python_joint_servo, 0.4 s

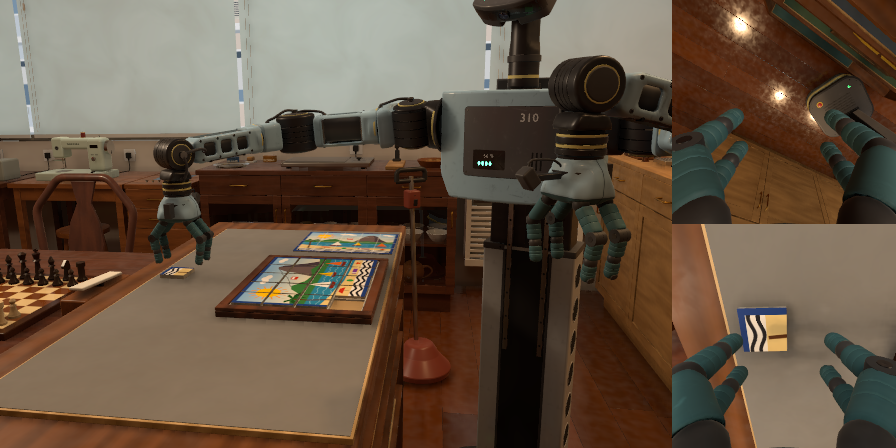R joints 77 75 -81 60 -90 85 53, 452 -602 59, 0 1 -100, -36 93 1, 76, tips 19 -46 131, 19 46 131, -19 45 131, -19 -46 131. L joints 89 43 -75 92 -90 104 -77, 508 197 181, 0 0 -100, -59 -81 0, 75, tips 19 46 130, 19 -46 131, -19 -46 131, -19 46 131. Torso joints 707. Base. Camera 1269 332 397, -82 -53 -22, -54 84 -2
right.servo_j([1.340, 1.318, -1.412, 1.050, -1.578, 1.482, 0.927])
right.gripper.move(0.076)
right.move_thumb(0.019, -0.046, 0.131)
right.move_index(0.019, 0.046, 0.131)
right.move_middle(-0.019, 0.045, 0.131)
right.move_ring(-0.019, -0.046, 0.131)
left.servo_j([1.550, 0.751, -1.310, 1.606, -1.577, 1.814, -1.347])
left.gripper.move(0.075)
left.move_thumb(0.019, 0.046, 0.130)
left.move_index(0.019, -0.046, 0.131)
left.move_middle(-0.019, -0.046, 0.131)
left.move_ring(-0.019, 0.046, 0.131)
torso.move(0.707)
base.move(0.000, 0.000, 0.000)

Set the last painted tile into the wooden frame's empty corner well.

right.servo_j([1.333, 1.297, -1.408, 0.932, -1.582, 1.472, 0.832])
right.move_thumb(0.019, -0.046, 0.130)
right.move_middle(-0.019, 0.046, 0.131)
left.move_ring(-0.019, 0.047, 0.131)
